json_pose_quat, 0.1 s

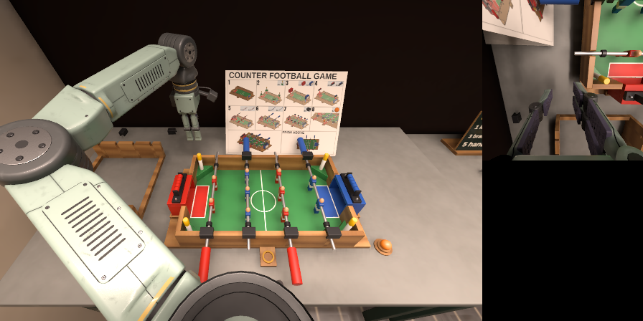R 767 152 137, 0 0 -100, -100 0 0, 36. Base. Head 0 46. Camera 237 1 548, 69 0 -72, 0 -100 0
{"arm": {"position": [0.767, 0.152, 0.137], "rotation": [0.003, 0.707, -0.707, 0.000], "gripper": 0.036}, "base": [0.000, 0.000, 0.000], "head": [-0.001, 0.804]}

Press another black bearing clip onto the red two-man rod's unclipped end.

{"arm": {"position": [0.766, 0.152, 0.138], "rotation": [0.002, 0.707, -0.707, 0.000]}, "base": [0.014, 0.039, 0.002], "head": [0.000, 0.802]}
